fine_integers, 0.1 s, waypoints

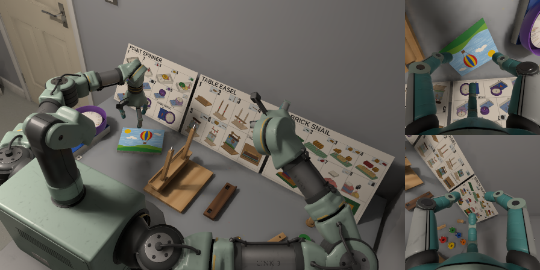R 502 -297 523, 84 14 -53, 32 -91 26, 52, tips 0 -34 146, 29 17 146, -30 17 146. L 620 295 170, -2 7 -100, -39 92 7, 83, tips 0 49 146, 43 -25 146, -43 -25 147. Camera -224 -400 1129, 65 29 -70, 46 -88 7
50171,-29739,52271,26106,6374,14890,5184,0,-3395,14631,2913,1703,14630,-2959,1688,14636,61985,29522,17009,6261,-30672,-1132,8258,0,4899,14648,4290,-2468,14646,-4280,-2466,14653

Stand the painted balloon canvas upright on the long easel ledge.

50170,-29837,52253,26101,6379,14882,5163,0,-3378,14628,2850,1675,14658,-2971,1687,14630,62830,32089,10566,6933,-30548,-873,8212,0,4879,14647,4306,-2435,14655,-4337,-2436,14665
